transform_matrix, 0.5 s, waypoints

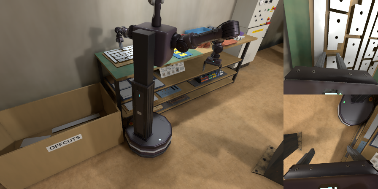R 301 -413 951, 0 0 -100, 0 100 0, 110. L 389 670 888, -9 -24 -97, -36 -90 25, 34. Base. Camera -1027 -631 1635, 65 46 -61, 58 -82 0
right matrix: -1.000 0.000 -0.002 0.301 0.000 1.000 0.002 -0.413 0.002 0.002 -1.000 0.951; gripper: 0.110
left matrix: 0.928 -0.361 -0.092 0.389 -0.373 -0.898 -0.235 0.670 0.002 0.253 -0.968 0.888; gripper: 0.034
base: 0.000 0.000 0.000

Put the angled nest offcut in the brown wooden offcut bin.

right matrix: -1.000 0.000 -0.003 0.302 0.000 1.000 0.001 -0.411 0.003 0.001 -1.000 0.952
left matrix: 0.928 -0.371 -0.032 0.400 -0.372 -0.925 -0.082 0.696 0.000 0.088 -0.996 0.893
